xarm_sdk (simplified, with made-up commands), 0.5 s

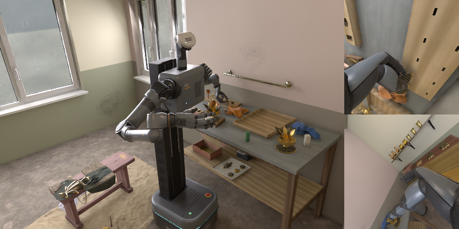R 440 -343 456, 20 98 -6, 98 -20 -2, 96, tips 17 -10 123, 28 100 125, 6 105 125, -18 104 121. L -56 730 64, 75 35 -56, 23 66 71, 17, tips 17 -30 124, 25 -63 125, 6 -64 124, -13 -40 67. Base. Camera 1044 -1224 933, -61 68 -41, 76 65 -7
right.set_servo_cartesian([439.7, -343.0, 456.0, -166.0, -86.3, 64.5])
right.set_gripper_position(850)
right.move_thumb(16.7, -10.4, 122.6)
right.move_index(28.4, 99.7, 125.5)
right.move_middle(5.6, 104.7, 124.9)
right.move_ring(-17.7, 104.3, 121.1)
left.set_servo_cartesian([-55.9, 730.0, 64.3, 128.3, 24.5, 133.0])
left.set_gripper_position(149)
left.move_thumb(16.9, -30.4, 123.5)
left.move_index(25.0, -63.3, 124.6)
left.move_middle(5.6, -64.2, 124.3)
left.move_ring(-13.1, -40.3, 66.6)
base.move(0.0, 0.0, 0.0)

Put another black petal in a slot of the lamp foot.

right.set_servo_cartesian([439.7, -343.2, 456.0, -166.1, -86.4, 64.6])
right.move_thumb(16.9, -11.1, 122.1)
right.move_index(28.7, 104.1, 123.8)
right.move_ring(-18.0, 104.8, 121.1)
left.set_servo_cartesian([-53.8, 732.7, 60.8, 128.4, 24.3, 133.1])
left.set_gripper_position(15)
left.move_thumb(17.0, -37.7, 123.5)
left.move_index(24.6, -54.0, 124.7)
left.move_middle(5.6, -55.6, 124.4)
left.move_ring(-13.1, -40.3, 66.7)
